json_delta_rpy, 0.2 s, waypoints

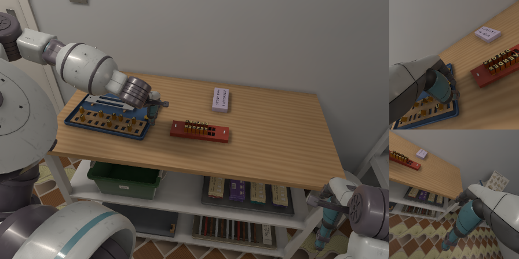R 469 -596 237, 0 0 -100, 100 0 0, 119, tips 21 -13 152, 30 130 154, 6 130 155. L 713 53 90, 5 1 -100, -94 -35 -5, 8, tips 21 -38 153, 24 -78 155, 9 -54 93. Base. Camera 19 -418 831, 67 27 -69, 43 -90 6

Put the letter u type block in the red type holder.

{"right": {"position": {"x": 0.0, "y": 0.0, "z": 0.4}, "rotation": {"roll": -0.1, "pitch": 0.0, "yaw": 0.0}, "thumb": {"thumb_x": 0.0, "thumb_y": 0.1, "thumb_z": 0.0}}, "left": {"position": {"x": -20.9, "y": 47.0, "z": -2.0}, "rotation": {"roll": -0.2, "pitch": 2.0, "yaw": -1.0}, "thumb": {"thumb_x": 0.2, "thumb_y": 0.2, "thumb_z": 0.0}, "index": {"index_x": 0.1, "index_y": 0.4, "index_z": 0.0}, "middle": {"middle_x": 0.0, "middle_y": 0.0, "middle_z": 0.3}}, "base": {"forward": 0.0, "left": -0.1, "turn_left": 0.0}}
